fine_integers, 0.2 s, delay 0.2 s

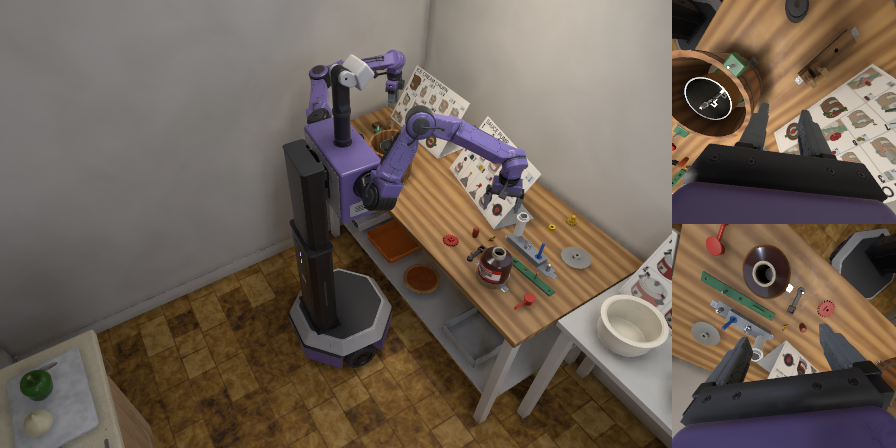R 470 -420 1095, 0 0 -100, -76 64 0, 94. L 492 387 1066, -2 -4 -100, 75 66 -4, 42. Base. Camera -541 -1309 2335, 26 63 -73, 90 -42 -4
47011,-41976,109489,-13232,28456,-20,9400,49152,38750,106568,12957,28612,-623,4199,0,0,0

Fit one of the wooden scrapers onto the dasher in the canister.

47026,-41973,109489,-13233,28458,-21,9400,50396,43328,100816,17781,25906,-233,4199,14,0,3
